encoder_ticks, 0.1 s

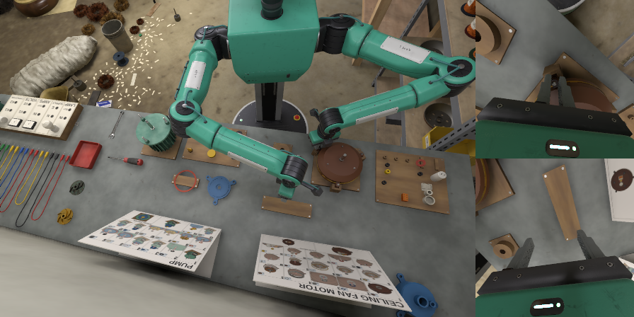R joints 101 8 -103 76 -77 81 -2, 632 46 934, 0 0 -100, 93 -36 0, 80. L joints 100 51 -112 131 -95 75 -84, 419 200 853, 0 0 -100, -28 96 0, 14. Torso joints 562. Base. Camera 864 -38 1810, -38 -11 -92, -2 99 -12
3198,2136,876,2917,1175,2973,2021,80,3183,2625,774,3544,966,2903,1096,14,562,0,0,2048

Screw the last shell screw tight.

3198,2136,876,2917,1175,2973,2021,80,3185,2624,776,3543,970,2905,1095,23,562,0,0,2048
